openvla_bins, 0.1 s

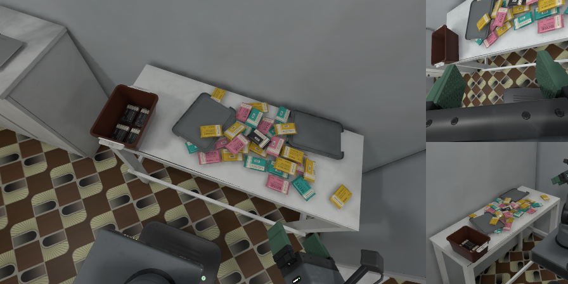R 167 197 442, -12 -54 83, 85 39 37, 94. Camera 790, 8 -40 -91

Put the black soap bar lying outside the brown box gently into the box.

128 128 128 128 128 128 171
